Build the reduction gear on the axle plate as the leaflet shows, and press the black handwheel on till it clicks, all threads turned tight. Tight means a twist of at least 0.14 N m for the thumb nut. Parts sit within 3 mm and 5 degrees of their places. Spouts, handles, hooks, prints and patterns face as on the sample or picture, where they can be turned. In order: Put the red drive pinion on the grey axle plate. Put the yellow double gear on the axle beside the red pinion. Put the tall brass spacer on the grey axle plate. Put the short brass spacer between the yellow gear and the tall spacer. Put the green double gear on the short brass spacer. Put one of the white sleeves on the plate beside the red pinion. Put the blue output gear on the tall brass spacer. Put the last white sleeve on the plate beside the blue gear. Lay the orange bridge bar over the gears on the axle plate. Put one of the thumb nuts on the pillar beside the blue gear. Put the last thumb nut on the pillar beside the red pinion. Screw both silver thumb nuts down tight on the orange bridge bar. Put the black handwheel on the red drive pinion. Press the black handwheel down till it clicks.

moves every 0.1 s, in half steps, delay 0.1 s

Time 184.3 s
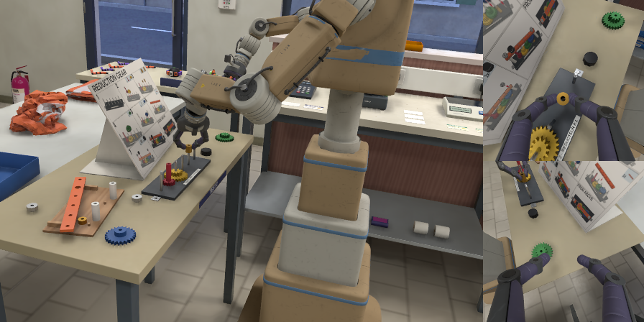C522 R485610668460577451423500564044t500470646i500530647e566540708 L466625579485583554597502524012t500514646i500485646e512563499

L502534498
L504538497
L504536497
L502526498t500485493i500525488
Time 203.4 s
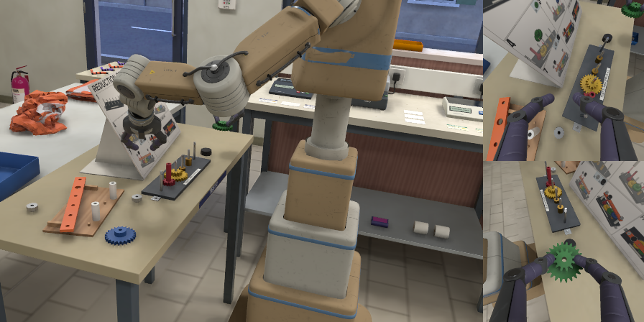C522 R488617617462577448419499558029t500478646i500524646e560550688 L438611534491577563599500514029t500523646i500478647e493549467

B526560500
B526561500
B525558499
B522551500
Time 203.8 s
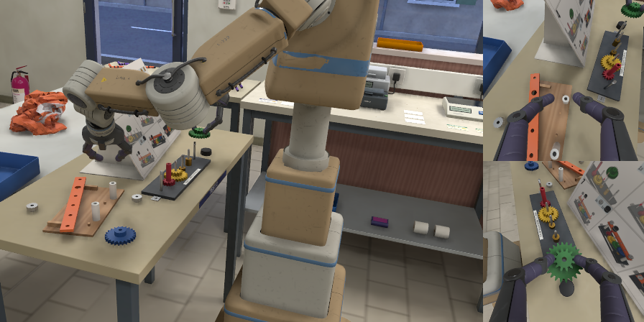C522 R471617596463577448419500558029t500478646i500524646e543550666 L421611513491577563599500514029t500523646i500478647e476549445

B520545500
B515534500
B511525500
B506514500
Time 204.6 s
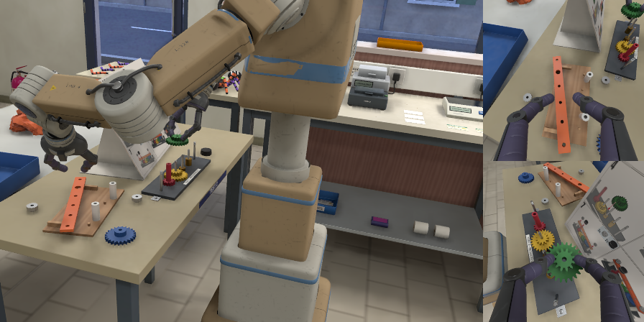C522 R458617579462577448419499558029t500478646i500524646e528550647 L408611496491577563599500514029t500523646i500478647e460549426

L500498498
hold
hold
hold
R508498490500496500500
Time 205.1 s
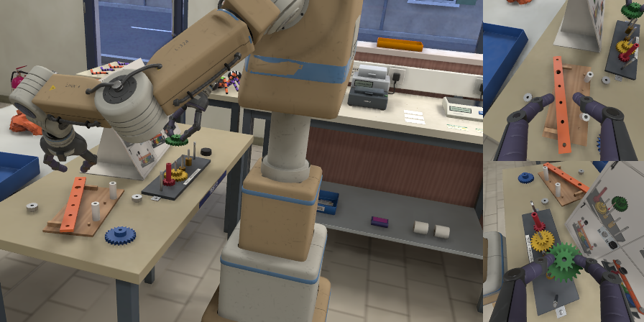C522 R457617579462577448419499558029t500478646i500524646e528550647 L407611496491577563599500514029t500523646i500478647e460549426

R514500479500492500500
R522504463500488500500
R526510454498486500500
R525510459498486500500
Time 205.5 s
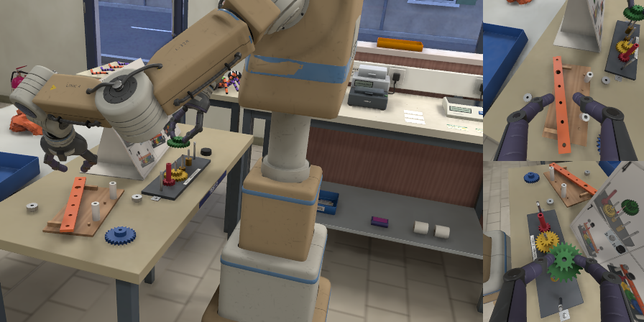C522 R460617575465577446416499554029t500478646i500524646e527551646 L407611496491577563599500514029t500523646i500478647e460549426

R515508473500490500500
R508504486
R504500497500498500500
hold
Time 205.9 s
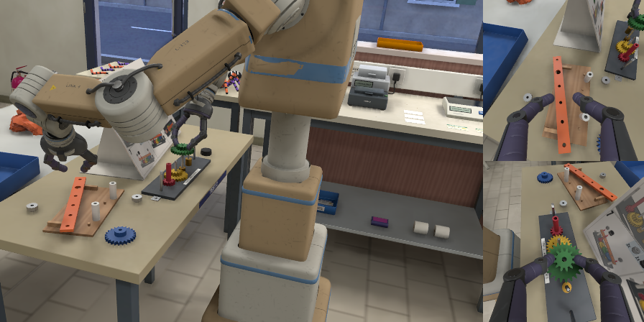C522 R463620568469577444412500548029t500478646i500524646e526554643 L407611496491577563599500514029t500523646i500478647e460549426

hold
R504500497502500498500
R504502497
R502508498
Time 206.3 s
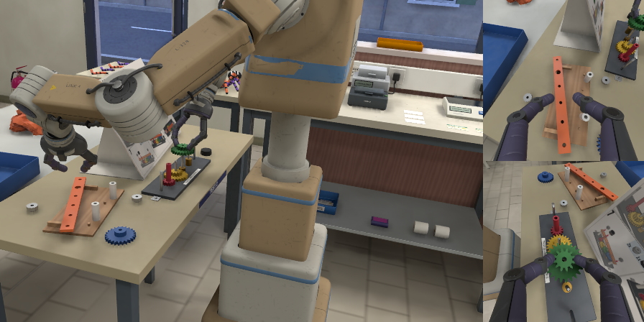C522 R463620568470577444412500547029t500478646i500524646e525554643 L407611496491577563599500514029t500523646i500478647e460549426

R502514500
R502516500
R502514502
hold
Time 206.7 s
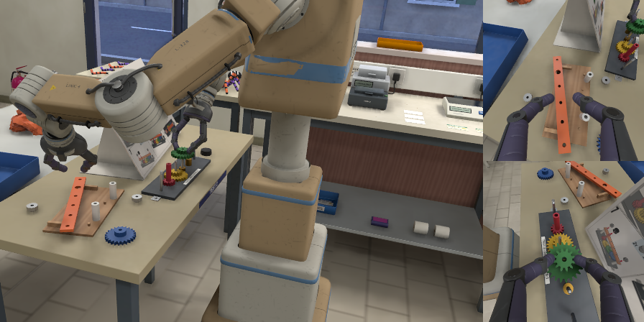C522 R463623568470577444412501547029t500478646i500524646e525555642 L407611496491577563599500514029t500523646i500478647e460549426

R504500499
hold
R502498500
R502500500
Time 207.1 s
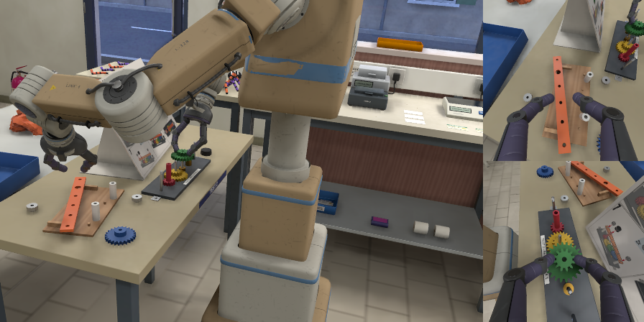C522 R463624568470577444412500547029t500478646i500524646e525556642 L407611496491577563599500514029t500523646i500478647e460549426

R502508500502500500500
R502518500
R502526500
R502528502502502502500
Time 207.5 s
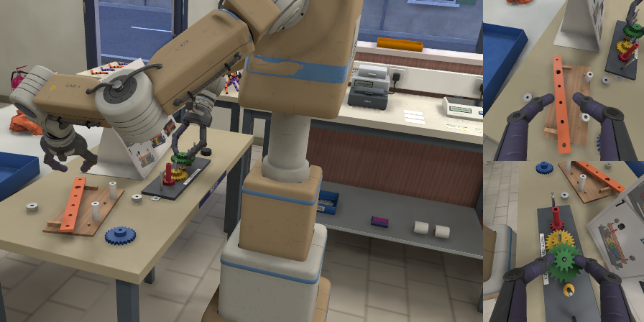C522 R463627568471578445412500547029t500478646i500524646e525556641 L407611496491577563599500514029t500523646i500478647e460549426

R502524502
R502518500
R504510499
hold
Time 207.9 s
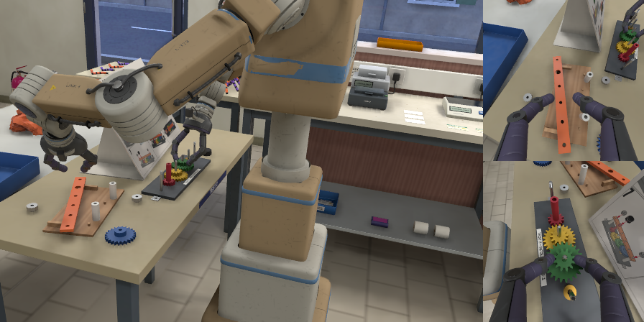C522 R463632568470578446412499548029t500478646i500524646e526559639 L407611496491577563599500514029t500523646i500478647e460549426

hold
Rt500506498i500490497
Rt500502499i500497499
Rt500499500i500501500
Rt500497500i500503500
Rt500496500i500504500
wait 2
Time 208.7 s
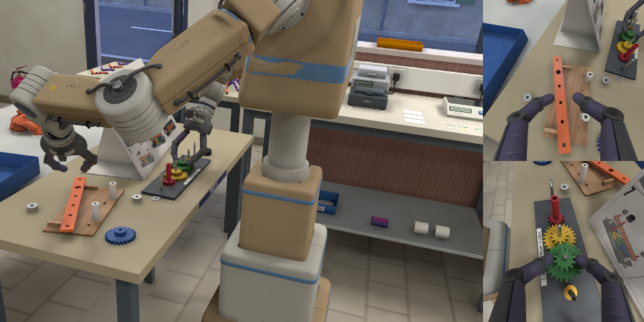C522 R463633568470578446412499548034t500476646i500527646e526559639 L407611496491577563599500514029t500523646i500478647e460549426

Rt500499500
hold
hold
R505484503500498500500 L511500496500494500500
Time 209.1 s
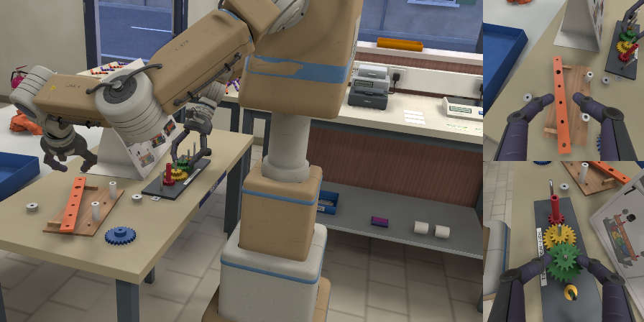C522 R463633568470578446412499548039t500473646i500529646e526559639 L407611496491577563599500514029t500523646i500478647e460549426

R512470508500496500500 L521506492500486500500
R531454515498490500500t500499500i500499500 L536516487500476500500
R550442517498484500500t500500501 L548526483500470502500
R568438514498478500500t500504499i500494499e521458545 L554532482502466502500
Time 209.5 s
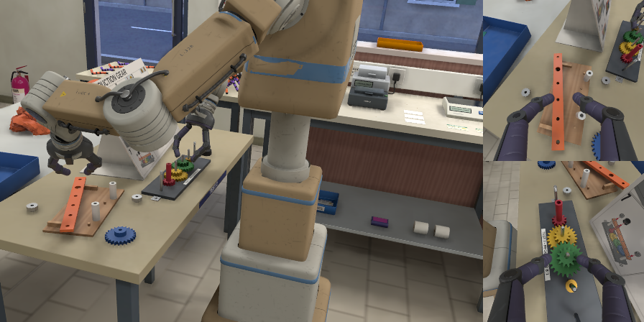C522 R466627570472578444411499545039t500473646i500529646e528556642 L411613495485577562597500524029t500523646i500478647e466553422

R579442508498476500500t500500501i500500501 L550536483502466500500
R580448505498476498500t500499500i500499500 L536530487502472500500
R576456504498478498500 L523520492500482502500
R556468504498482498500 L511510496500492502500
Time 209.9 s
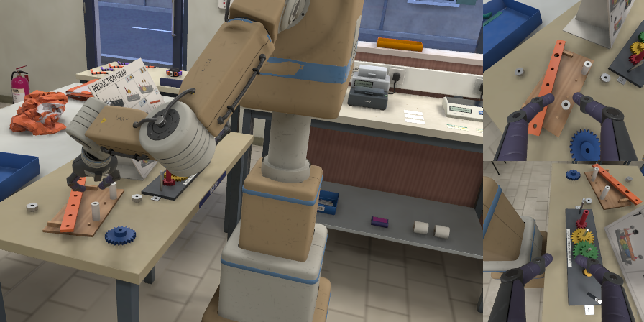C522 R480616571479578440405499532035t500474646i500526647e534548651 L419620491472577558590500544029t500523646i500478647e481558414

R535482502498488498500 L504502499
R516492501i500501500
R508496500
hold
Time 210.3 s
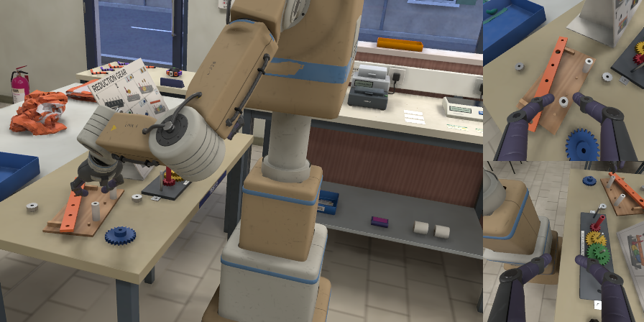C522 R490611572486577438402500521037t500473646i500526646e537544654 L421622490469576556587500549029t500523646i500478647e483559414

hold
L502512500
L502526500
L502534500
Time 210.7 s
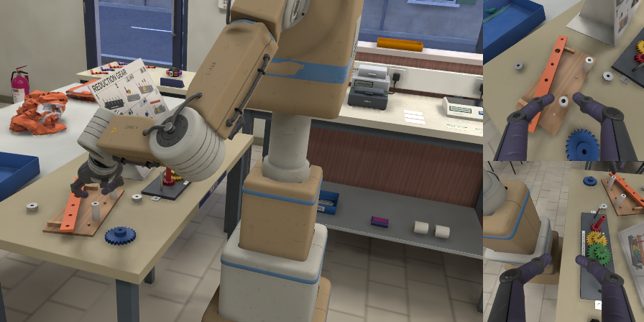C522 R491611572487577437402500521038t500473646i500527646e537544654 L421624490469576556587500549029t500523646i500478647e483560414

L504536497
L504530499
L502522500
L502512500
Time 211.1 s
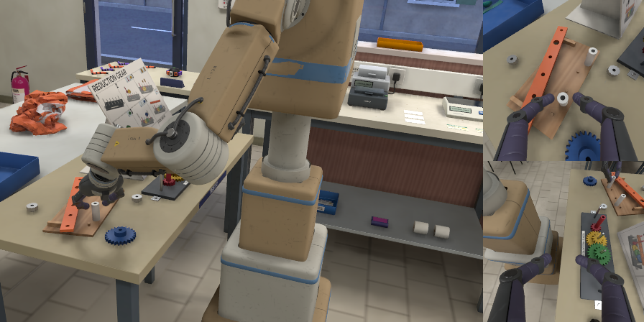C522 R491611572487577437402500521038t500473646i500527646e537544654 L421631490469576556587500548029t500523646i500478647e485562417

hold
hold
Lt500494500i500506500
hold
Lt500494500i500506500
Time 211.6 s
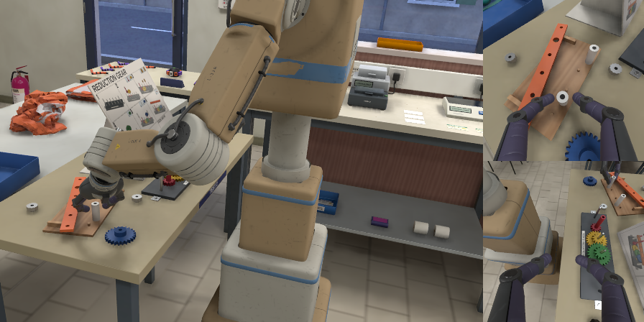C522 R491611572487577437402500521038t500473646i500527646e537544654 L421632490469576556587500549027t500522646i500478647e485563417

Lt500494500i500506500
Lt500494500i500506500
Lt500497500i500503500
Lt500492496i500513494
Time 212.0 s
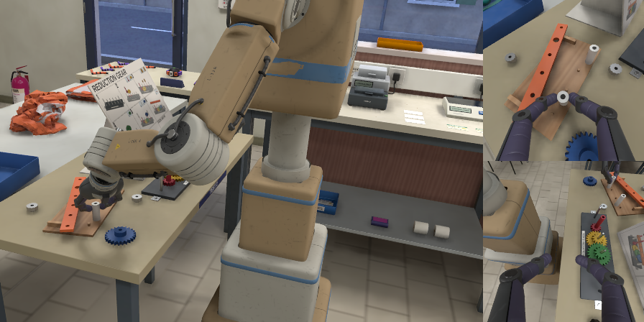C522 R491611572487577437402500521038t500473646i500527646e537544654 L421632490469576556587500549014t500515647i500484648e485563417

Lt500485492i500524487
Lt500479488i500532481
Lt500479489i500530483
Li500530484
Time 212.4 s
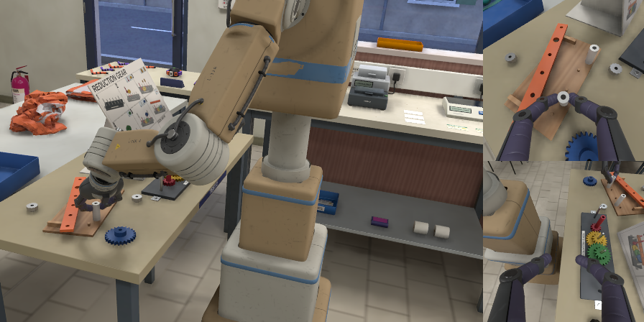C522 R491611572487577437402500521038t500473646i500527646e537544654 L421632490469576556587500549011t500514646i500487646e485563417

hold
hold
L502482500
L505468503500502500500
L519456523500510500500
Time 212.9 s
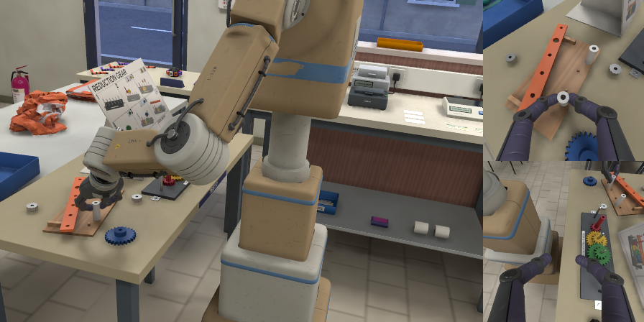C522 R491611572487577437402500521038t500473646i500527646e537544654 L421631490469576556587500549010t500513645i500487646e485562417

L535450544500518500500
L548452562500524498500
L554458573500528500500
L557464577500528500500
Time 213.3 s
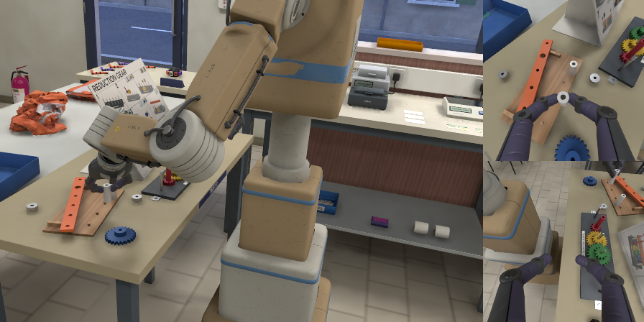C522 R491611572487577437402500521038t500473646i500527646e537544654 L428622499475577559592500539010t500513645i500487646e482561417

L560468580500528500500
L562472580500530500500
L562478580500530498500
L557484575500528498500
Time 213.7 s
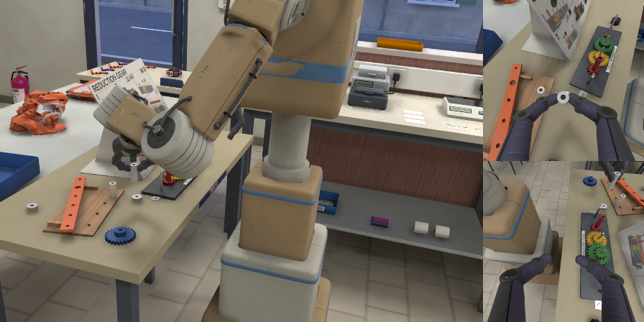C522 R491611572487577437402500521038t500473646i500527646e537544654 L441616516488577563598501518010t500513645i500487646e478564425

L551490568500524500500
L538496550502518500500
L524500530502512500500
L512500512
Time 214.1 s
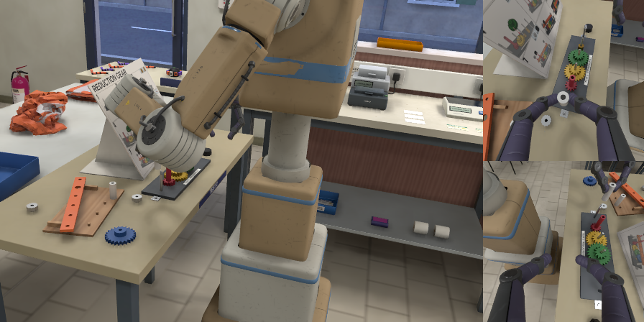C522 R491611572487577437402500521038t500473646i500527646e537544654 L451614530499577564600500501010t500513645i500487646e474567436

L504498501500502500500
hold
hold
hold
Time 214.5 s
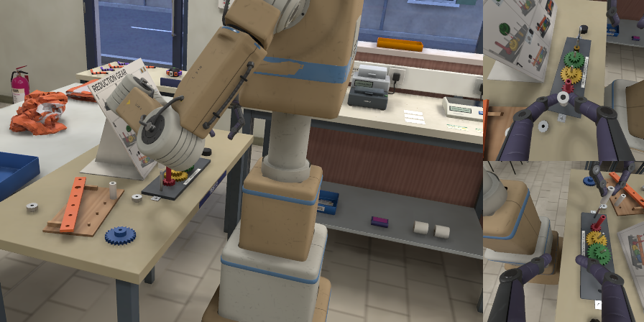C522 R491611572487577437402500521038t500473646i500527646e537544654 L453614532501577564600500498010t500513645i500487646e473567438

hold
L502498498
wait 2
L502502498
L502504498500500502500
L504508497
L502512498500500502500
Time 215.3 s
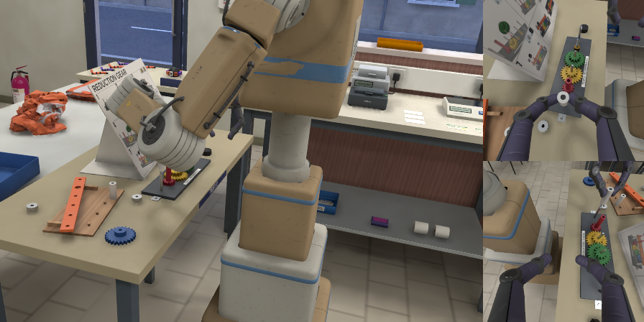C522 R491611572487577437402500521038t500473646i500527646e537544654 L453615531501577564600500498010t500513645i500487646e474567437

L502516498
L502518498
L502516498
L502514500
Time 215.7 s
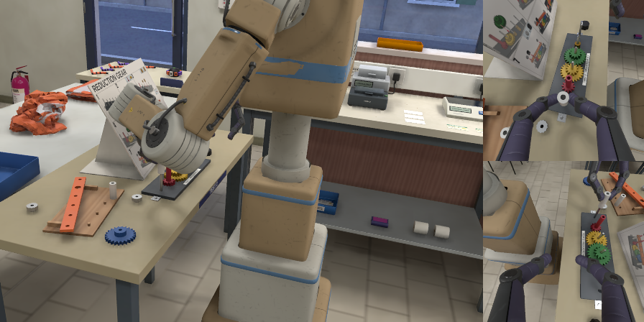C522 R491611572487577437402500521038t500473646i500527646e537544654 L453619531500577564600501498010t500513645i500487646e476568437

hold
hold
hold
L502498498
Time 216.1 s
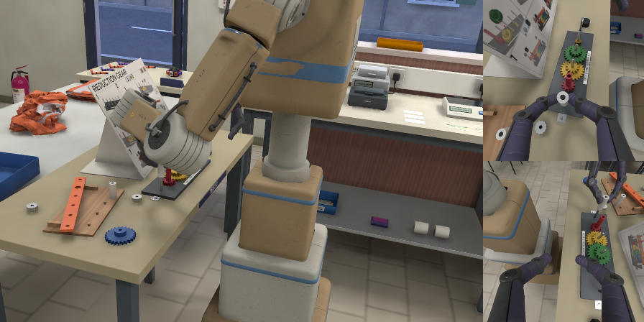C522 R491611572487577437402500521038t500473646i500527646e537544654 L453621531500577564600501498010t500513645i500486646e476568437

L502500498
L502512498
L502526498
L502536498e506504501
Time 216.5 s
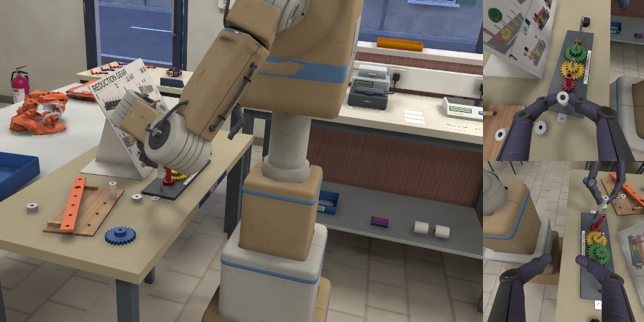C522 R491611572487577437402500521038t500473646i500527646e537544654 L453622531500577564600501498010t500513645i500486646e477569437

L502538498
L502534498
L502526498t500484493i500523489
L502512498t500495498i500508497
